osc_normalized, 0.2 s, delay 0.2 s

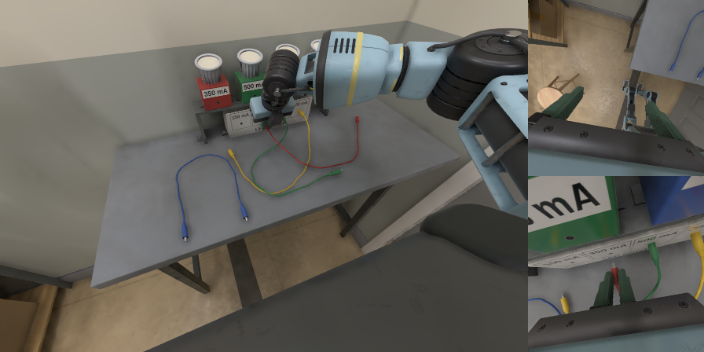R 662 -205 907, 45 -2 -89, -1 -100 1, 11. L 350 328 1135, 0 0 -100, 0 -100 0, 110. Base. Head -20 51. Camera 200 -26 1263, 59 -22 -78, -35 -94 0

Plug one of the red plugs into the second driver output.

[0.039, -0.005, 0.005, 0.000, 0.000, 0.000, 1.00, 0.000, 0.000, 0.000, 0.000, 0.000, 0.000, -1.00, 0.000, 0.000, 0.000, 0.000, 0.000]
